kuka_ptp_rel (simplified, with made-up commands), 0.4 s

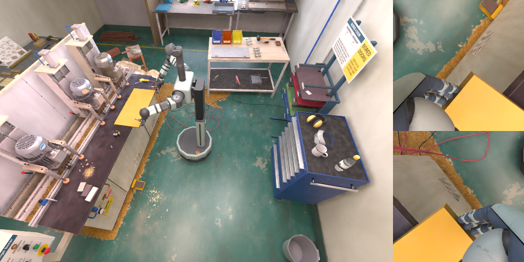R joints 100 49 39 109 22 35 137, 534 -290 900, 95 -3 -30, -30 2 -95, 81, tips 12 -10 103, 18 89 104, 4 90 105, -10 90 102. L joints 96 39 45 105 29 34 142, 553 229 897, 95 -3 -31, 31 -2 95, 81, tips 13 11 103, 18 -88 105, 4 -90 105, -11 -90 102. Torso joints 823. Base. Camera -302 1253 2351, 11 -56 -82, -99 -14 -4

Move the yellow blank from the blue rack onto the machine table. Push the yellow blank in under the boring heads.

R: PTP_REL {A1 -1.91, A2 -5.54, A3 2.39, A4 -11.83, A5 0.83, A6 -8.28, A7 0.71}
L: PTP_REL {A1 -1.85, A2 -5.37, A3 1.94, A4 -12.84, A5 -0.14, A6 -8.50, A7 -1.53}
L: SET_index({index_x 0.0, index_y -1.1, index_z -0.6})
